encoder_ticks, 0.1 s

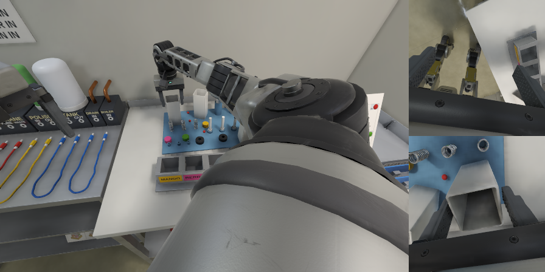R joints 58 51 -41 44 -121 92 -146, 501 -538 118, 0 -1 -100, 75 66 0, 68. L joints 117 0 -98 80 -62 87 -102, 396 -78 335, 0 0 -100, 0 -100 0, 110. Torso joints 465. Base. Head -61 46. Camera 80 -70 540, 34 -61 -72, -87 -49 0
2713,2624,1587,2553,674,3092,382,68,3374,2043,929,2958,1338,3037,885,110,465,0,0,2048,1359,2568

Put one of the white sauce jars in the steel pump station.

2713,2624,1587,2553,674,3092,382,28,3374,2043,929,2958,1338,3037,885,110,465,0,0,2048,1359,2568
